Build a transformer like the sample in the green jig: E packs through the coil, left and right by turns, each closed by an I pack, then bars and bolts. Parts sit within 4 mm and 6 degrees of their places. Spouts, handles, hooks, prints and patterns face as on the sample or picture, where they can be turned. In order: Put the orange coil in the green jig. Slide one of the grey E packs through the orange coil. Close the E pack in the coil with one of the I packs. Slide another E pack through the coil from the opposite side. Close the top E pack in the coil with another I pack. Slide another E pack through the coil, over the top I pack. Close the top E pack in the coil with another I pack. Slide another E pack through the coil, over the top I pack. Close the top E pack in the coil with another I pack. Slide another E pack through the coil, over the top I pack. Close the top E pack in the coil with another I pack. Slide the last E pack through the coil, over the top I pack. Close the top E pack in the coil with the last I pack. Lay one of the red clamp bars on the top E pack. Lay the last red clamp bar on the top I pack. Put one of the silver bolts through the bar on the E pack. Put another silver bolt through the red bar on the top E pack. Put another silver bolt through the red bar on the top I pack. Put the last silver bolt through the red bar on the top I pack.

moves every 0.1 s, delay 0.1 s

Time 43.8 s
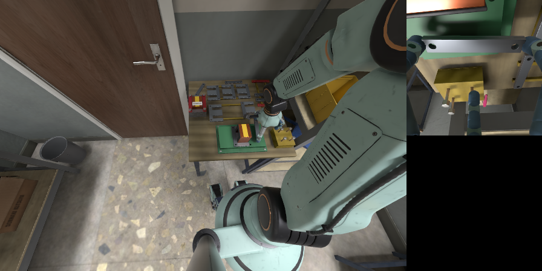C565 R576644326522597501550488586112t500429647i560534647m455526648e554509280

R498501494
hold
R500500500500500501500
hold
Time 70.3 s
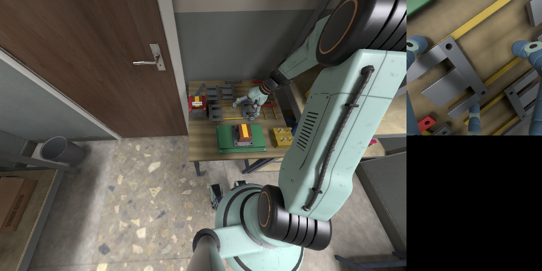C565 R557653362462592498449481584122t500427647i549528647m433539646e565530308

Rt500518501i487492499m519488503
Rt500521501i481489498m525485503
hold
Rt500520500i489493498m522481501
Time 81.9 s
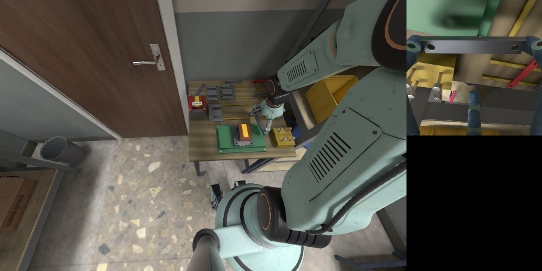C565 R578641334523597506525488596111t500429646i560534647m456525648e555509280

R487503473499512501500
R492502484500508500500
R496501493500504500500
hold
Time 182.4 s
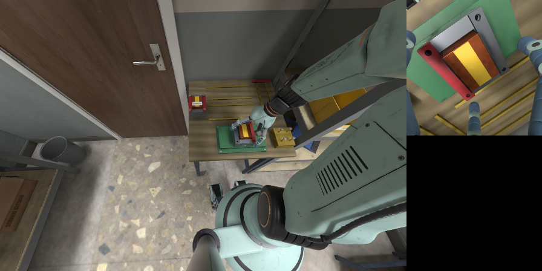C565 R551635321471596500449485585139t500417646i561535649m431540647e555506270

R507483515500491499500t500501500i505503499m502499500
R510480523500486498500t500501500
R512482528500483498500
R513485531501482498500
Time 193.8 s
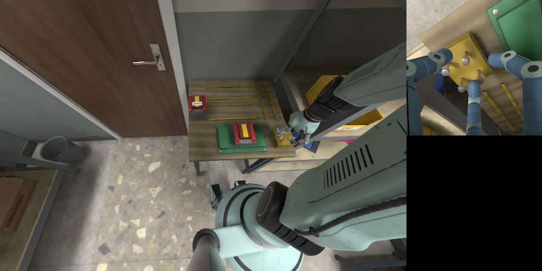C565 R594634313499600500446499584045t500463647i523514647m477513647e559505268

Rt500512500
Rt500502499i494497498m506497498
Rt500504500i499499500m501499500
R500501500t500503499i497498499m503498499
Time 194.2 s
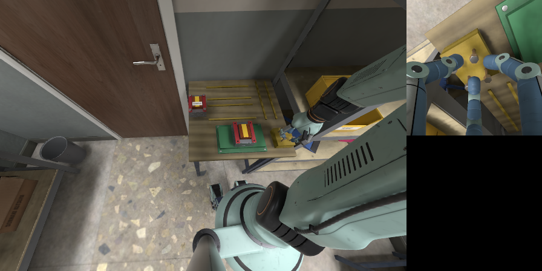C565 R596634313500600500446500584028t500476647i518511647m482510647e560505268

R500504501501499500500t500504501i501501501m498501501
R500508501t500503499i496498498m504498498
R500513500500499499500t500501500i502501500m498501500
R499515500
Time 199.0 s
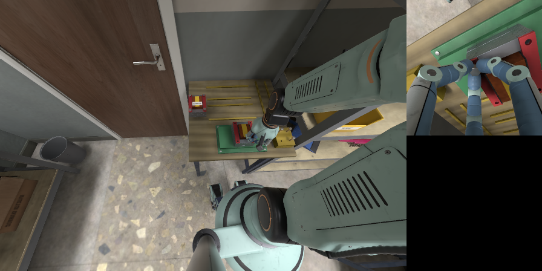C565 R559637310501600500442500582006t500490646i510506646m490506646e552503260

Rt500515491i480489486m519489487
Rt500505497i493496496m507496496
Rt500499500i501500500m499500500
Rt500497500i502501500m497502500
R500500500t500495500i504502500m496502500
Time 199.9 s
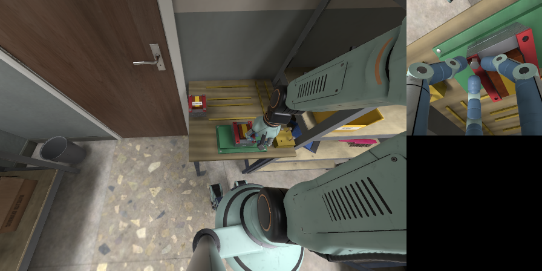C565 R560633310501600500442500582023t500480646i517510646m483510646e552503257

R529488513500502500500
R541496519500503500500
R547504522
R547509522500502500500
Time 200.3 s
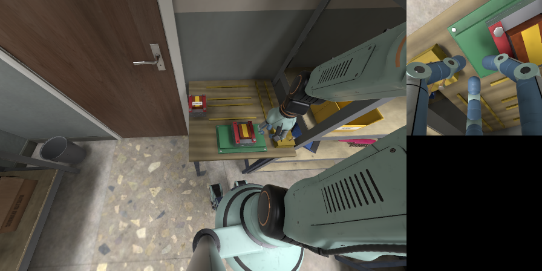C565 R573629316500600500445500584025t500479646i518510647m482510646e553503258

R546511519
R542510517501501500500
R531507512
R519504508
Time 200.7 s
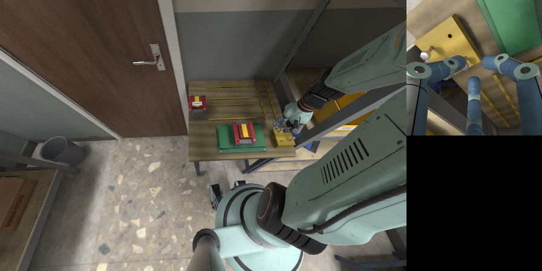C565 R592633324499600500447499585025t500479646i518510647m482510646e560507272

R509502503
hold
R500500500
hold
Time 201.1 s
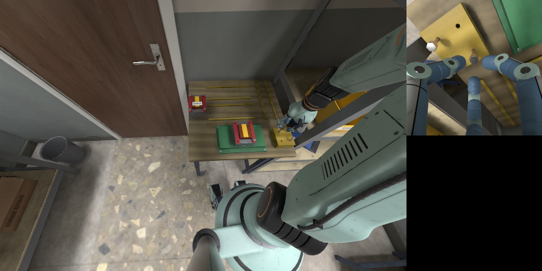C565 R596634325499600501447499585025t500479646i518510647m482510646e563508275

R499501500
R499504500
R500508501500500499500
R500512501
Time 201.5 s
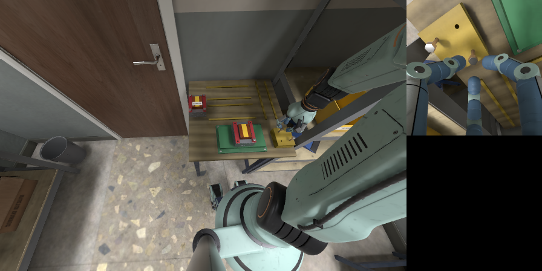C565 R595635325500600501446499584025t500479646i518510647m482510646e563508276

R500514500
R500512500
R500509500t500504500i496498500m504498500
R500505500
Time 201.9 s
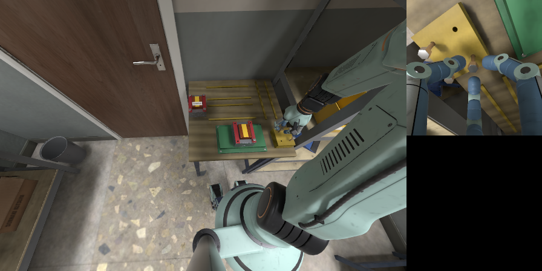C565 R595641326500600501446500584025t500479646i518510647m482510646e565510279

R500502500499500499500t500504500i496497500
Rt500504500i495497500m504498500
Rt500504500m504498500
Rt500504500i495497500m504498500
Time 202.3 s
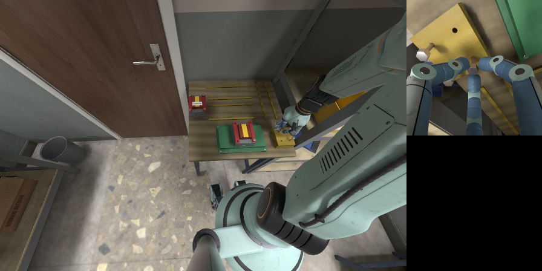C565 R595642326501600500447501585014t500485646i512507647m487508646e565510280

Rt500504500i495497500m504497500
Rt500501500i498499499m501499500
R500499500t500508496i489494493m511494494
R500494500t500515491i480489485m520488486
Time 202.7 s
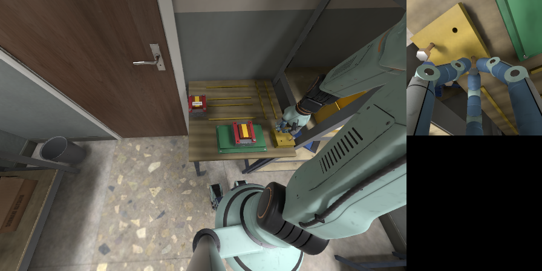C565 R595641326501600500446501584010t500487647i510506648m488507647e565510280

R500487500501500501500t500520487i475486480m525485480
R500480500t500519488
R499475500m524486482
R491474501t500518489i476486482
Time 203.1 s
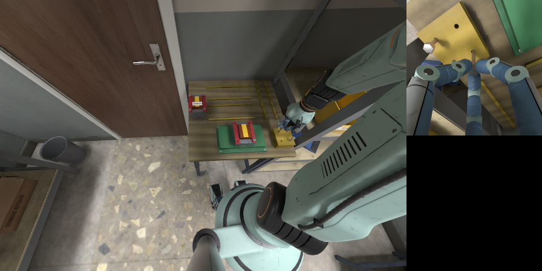C565 R595635326500600501446500584006t500489645i509505646m490506646e563509276

R481474503499501500500
R469476506
R459479508500501500500
R453484509500501500500
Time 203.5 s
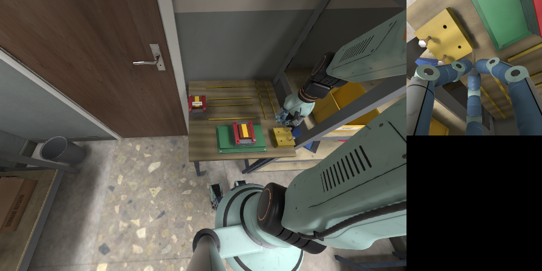C565 R585624327501600500447500585006t500489645i509505646m490506646e557505268

R451489510
R453495510
R458499509500501501500
R470502506
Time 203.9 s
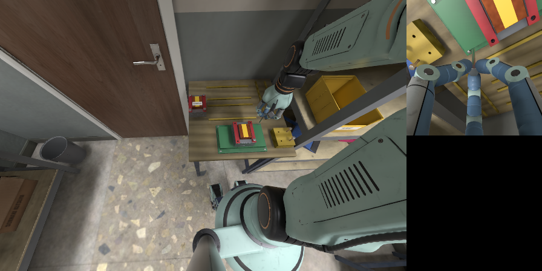C565 R565620332502600500448501586006t500489645i509505646m490506646e553504263

R482503503
R492503502
R497501501
hold
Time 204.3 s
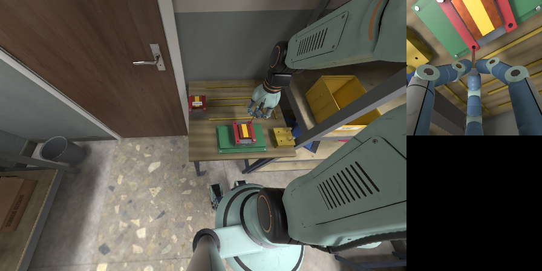C565 R558621333501600500449501586006t500489645i509505646m490506646e552504265

hold
R501503499501500501500
R501507499
R501508499501500500500
R500509500
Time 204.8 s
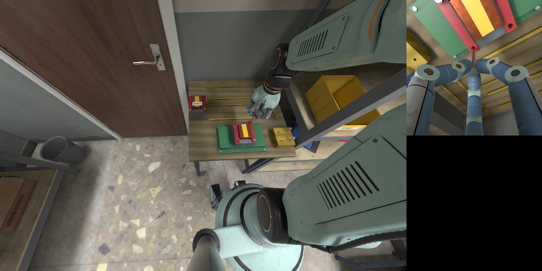C565 R558622333500600501449499586006t500489645i509505646m490506646e552504265

R500511500
R500514500
R500516500
R500517500
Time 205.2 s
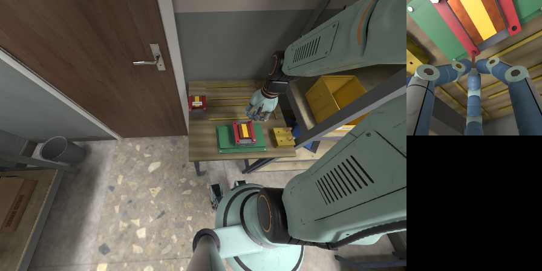C565 R558627333500600501449499586006t500489645i509505646m490506646e553505268

R500518500
R500517500
R500514500
R500509500
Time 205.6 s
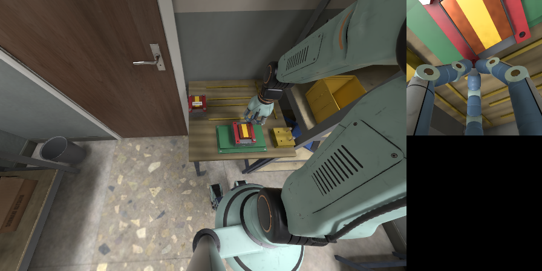C565 R558634333500600501449499586006t500489645i509505646m490506646e553507274

hold
R500501500
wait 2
Rt500510495i488492492m513493492
Rt500501500i499500500m501500500
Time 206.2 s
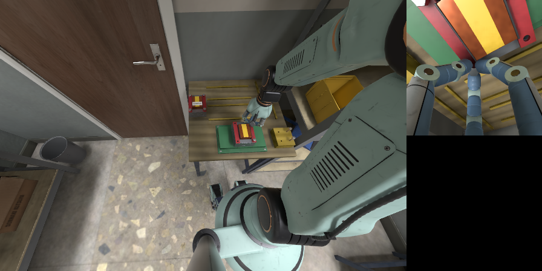C565 R558637333500600501449499586006t500489645i509505646m490506646e553508276

Rt500498500i502501500m498501500
R500500500t500496500i503502500m497502500
R500495500t500495500i503502500m496502500
R501488500t500500499i499500500m500499500
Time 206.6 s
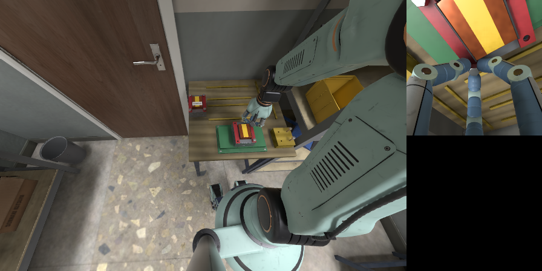C565 R558637333500600501449499586013t500485646i512507646m487508646e553508276

R506483499t500496500i505503500m496502500
R514481497500499500500t500496501i505503500m496502500
R529485495500498500500
R542492494500498500500t500497501
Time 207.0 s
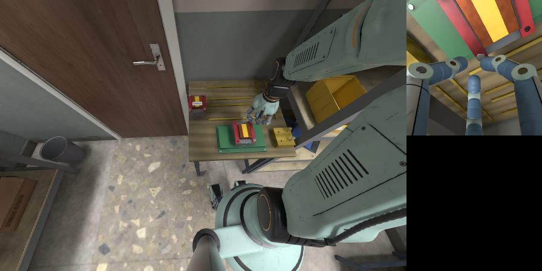C565 R563629332500600502448499585022t500481646i516509646m484509646e553506270

R549501493i502501500
R550508493500499500500
R550511493
R549511494
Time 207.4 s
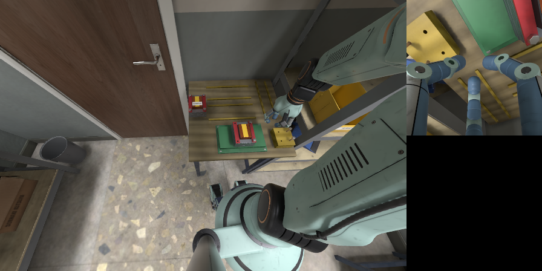C565 R583630329499600502446498584026t500479647i518511646m482510646e557506271

R547509494500499499500
R543507494
R531504496
R518502498
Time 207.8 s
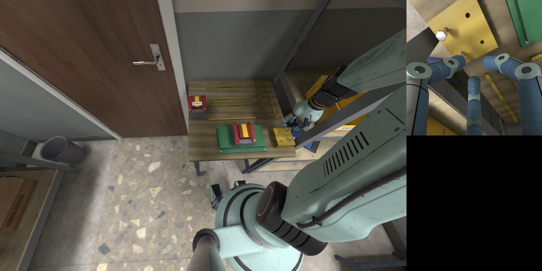C565 R602634326499600502445498584026t500479647i518511646m482510646e565509276

R508501500
R503501500
hold
hold
R499504500
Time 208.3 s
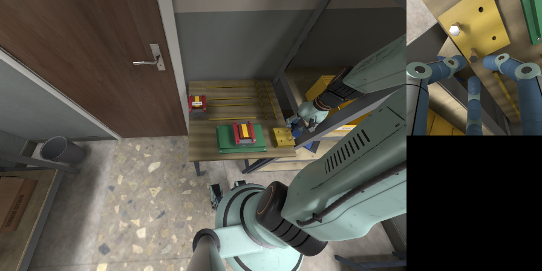C565 R606634326499600502445498584026t500479647i518511646m482510646e567509277

R499508500499499500500
R500512500
R500514500500499499500
R500512500500499499500
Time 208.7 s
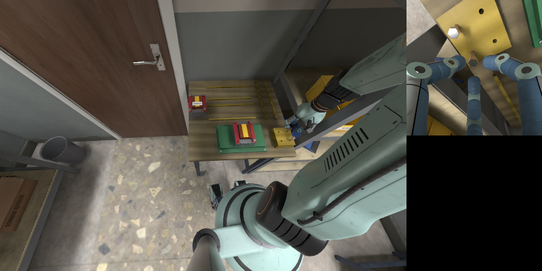C565 R606637326499600501445499583026t500479647i518511646m482510646e569511280

R500509499t500505500i496497500m503498500
R500505500
Rt500505500m503498500
Rt500505500i496498500m504498500
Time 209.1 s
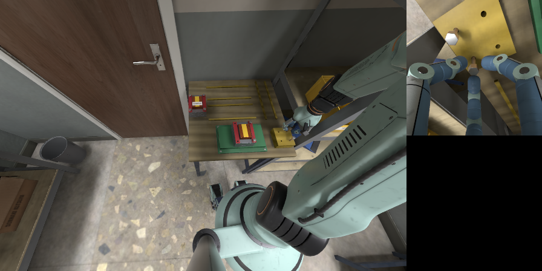C565 R606641326500600501444500583020t500482647i516509647m484509646e570512282

Rt500505500i496498500
Rt500505500i496498500m504498500
Rt500505500i496497500m504498500
Rt500501500i499499500m501500500
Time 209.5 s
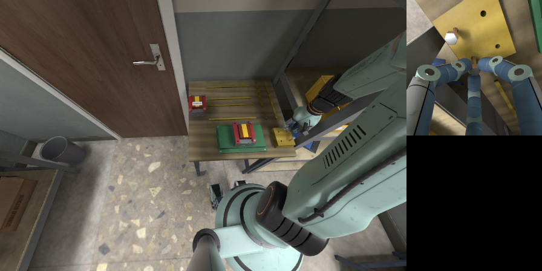C565 R606641326500600501444499583011t500488647i512507647m487507646e570512282

R500499500t500508495i489494493m510494494
R500494500t500516490i480488486m519488487
R500488500t500521487i474485480m525485481
R500481500i476486482
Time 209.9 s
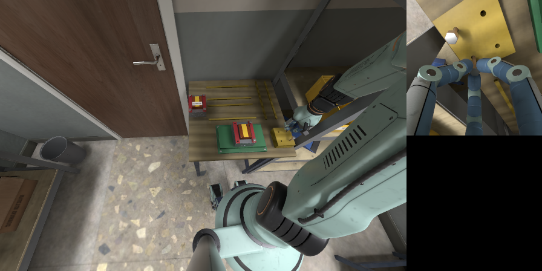C565 R606640326500600501444499583007t500490646i510506646m489507646e569511281

R500478500t500519488
R496481498500498500500
R491485496500496500500i476486482
R481482493500491500500
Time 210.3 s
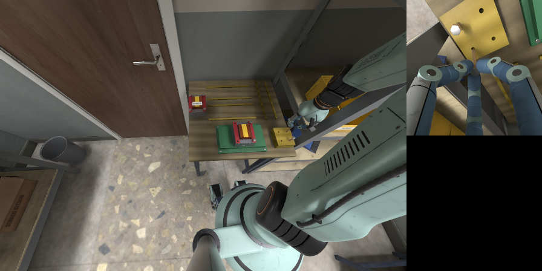C565 R605632326500600501443499582006t500490646i510506646m489506646e566509276

R471478490499487500500
R464475487499484500500
R462475486499482501500
R461478485500482501500
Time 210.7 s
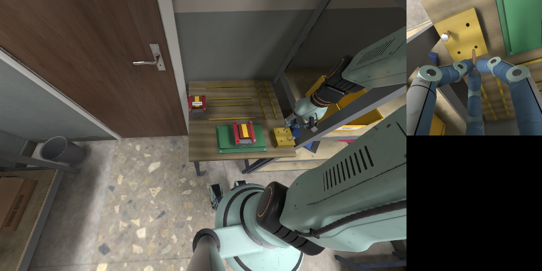C565 R594623321501600501429500571006t500490646i510506646m489506646e557504265

R461481484500482501500
R460485483499481501500
R459490483499481500500
R458496484499482500500
